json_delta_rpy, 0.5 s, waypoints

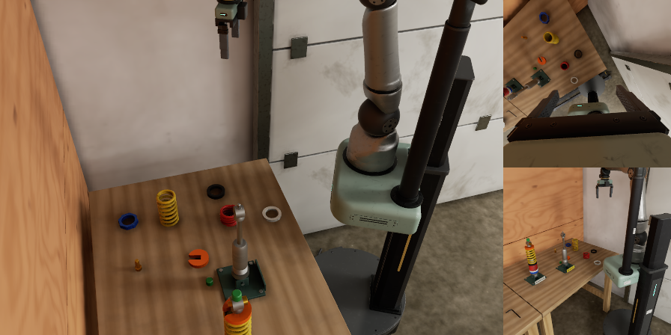R 465 30 519, 0 0 -100, 0 -100 0, 110. Base. Camera 157 1212 1168, 15 -73 -67, -98 -21 0

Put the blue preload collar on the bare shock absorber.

{"arm": {"position": {"x": 15.7, "y": 7.0, "z": -20.3}, "rotation": {"roll": -0.2, "pitch": -1.9, "yaw": 4.2}, "grip": 0.96}, "base": {"forward": 0.1, "left": -0.2, "turn_left": 0.0}}
